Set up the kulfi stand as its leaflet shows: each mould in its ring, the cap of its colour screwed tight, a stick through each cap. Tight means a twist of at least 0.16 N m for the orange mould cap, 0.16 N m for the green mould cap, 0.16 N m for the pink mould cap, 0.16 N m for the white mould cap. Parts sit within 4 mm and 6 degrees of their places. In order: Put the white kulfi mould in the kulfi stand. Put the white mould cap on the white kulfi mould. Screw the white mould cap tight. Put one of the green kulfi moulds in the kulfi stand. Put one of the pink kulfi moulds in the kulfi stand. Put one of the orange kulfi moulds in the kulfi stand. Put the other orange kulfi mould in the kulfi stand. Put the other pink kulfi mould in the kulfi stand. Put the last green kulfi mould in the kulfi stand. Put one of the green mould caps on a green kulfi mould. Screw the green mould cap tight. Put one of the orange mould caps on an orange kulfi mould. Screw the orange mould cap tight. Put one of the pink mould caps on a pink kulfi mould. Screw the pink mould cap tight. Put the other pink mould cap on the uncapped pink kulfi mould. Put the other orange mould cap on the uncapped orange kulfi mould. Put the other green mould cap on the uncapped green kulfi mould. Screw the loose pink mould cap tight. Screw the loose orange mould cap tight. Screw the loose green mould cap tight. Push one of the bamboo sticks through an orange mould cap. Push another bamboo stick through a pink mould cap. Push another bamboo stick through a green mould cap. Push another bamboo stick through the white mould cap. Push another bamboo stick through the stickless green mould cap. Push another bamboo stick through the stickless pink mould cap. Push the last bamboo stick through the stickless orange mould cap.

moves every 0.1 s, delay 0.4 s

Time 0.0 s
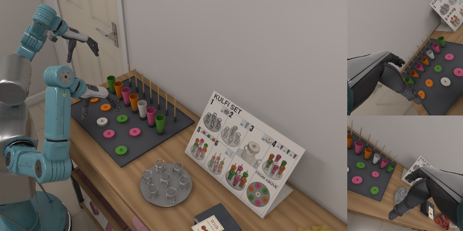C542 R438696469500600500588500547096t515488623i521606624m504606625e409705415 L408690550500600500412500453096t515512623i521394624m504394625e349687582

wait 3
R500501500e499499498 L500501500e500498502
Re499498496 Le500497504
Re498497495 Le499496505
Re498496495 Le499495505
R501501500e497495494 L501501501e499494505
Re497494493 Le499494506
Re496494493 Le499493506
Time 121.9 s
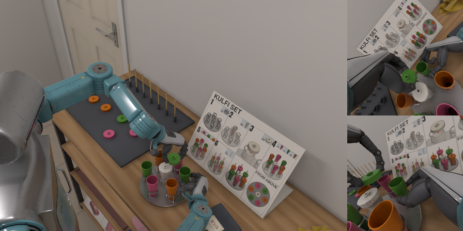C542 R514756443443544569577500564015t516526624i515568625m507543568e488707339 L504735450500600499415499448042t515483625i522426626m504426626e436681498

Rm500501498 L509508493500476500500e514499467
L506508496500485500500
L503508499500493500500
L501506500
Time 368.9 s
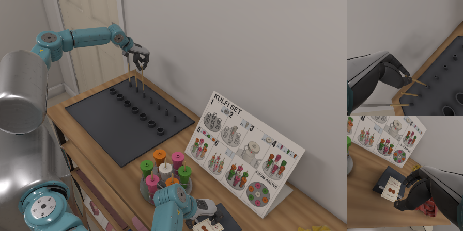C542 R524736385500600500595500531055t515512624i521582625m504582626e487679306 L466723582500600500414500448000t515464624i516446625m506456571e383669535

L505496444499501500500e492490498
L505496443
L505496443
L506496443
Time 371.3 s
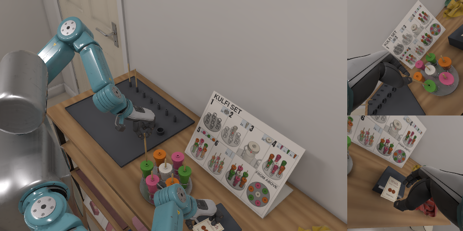C542 R524736385500600500595500531055t515512624i521582625m504582626e487678306 L478708452500600500413500451000t515464624i516446625m506456571e421639502

hold
L500502501
L500503501
L500504501
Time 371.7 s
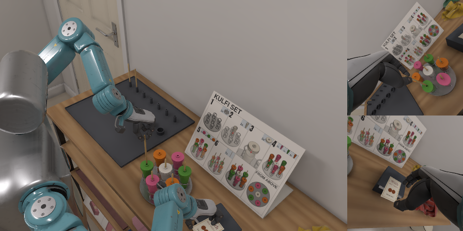C542 R523736385500600500595500531055t515512624i521582625m504582626e487678306 L478708450500600500413500451000t515464624i516446625m506456571e422639500

L500504500
hold
hold
hold
L500501500
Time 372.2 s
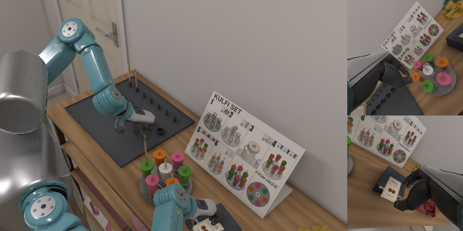C542 R524736385500600500595500531055t515512624i521582625m504582626e487678306 L478709451500600500413500451000t515464624i516446625m506456571e422640500

L499503501
L499508501
L500513500
L500522499
L500529499
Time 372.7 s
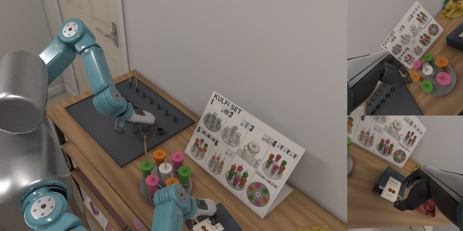C542 R524736385500600500595500531055t515512624i521582625m504582626e487678306 L478710451500600500413500451000t515464624i516446625m506456571e422640500

L500532500e511514497
L500533500e511514496
L500532500
L500529500
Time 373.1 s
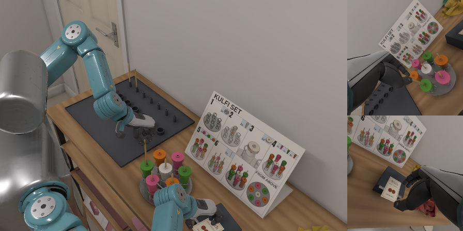C542 R523736385500600500595500531055t515512624i521582625m504582626e487678306 L478716451500600500413500451000t515464624i516446625m506456571e424643500

L500520500
L500511499
L500505500
hold
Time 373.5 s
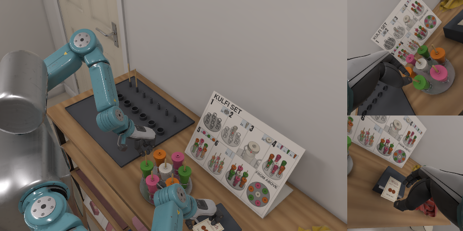C542 R523736385500600500595500531055t515512624i521582625m504582626e487679306 L478730451500600500413499451000t515464624i516446625m506456571e429649499

hold
hold
Lt501499500i500501500
Lt499500500i500500501
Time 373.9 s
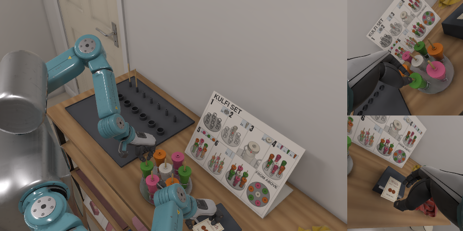C542 R523736385500600500595500531055t515512624i521582625m504582626e487679306 L478735450500600500413500451000t515464624i516446625m506456571e431653499

Lt500501500i500499500
Lt500502500i500499499
Lt500503500i500498499
Lt500503500i499497500
Lt500502500i499495500m500500501
Lt501500500m500500502
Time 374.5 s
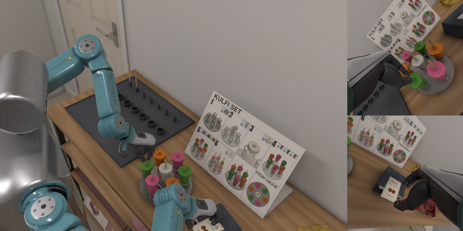C542 R524736385500600500595500531055t515512624i521582625m504582626e487679306 L478736451500600500413500451000t515464624i516445626m506456571e431653499

L500497500
L500492500m500500502
L500484501
L500476502
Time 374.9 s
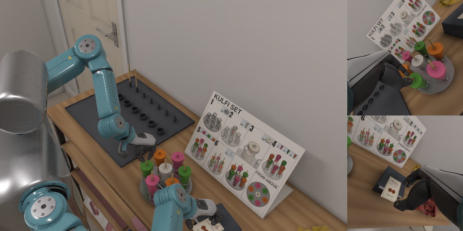C542 R524736385500600500595500531055t515512624i521582625m504582626e487679306 L478736451500600500413500451003t515467624i516443625m506456571e431653499

L499473509500499500500i500499500e486482507
L497476519t500501500e481483513
L495483530500499500500t499507500i499493500
L494492542500498500500t499508500i499492500
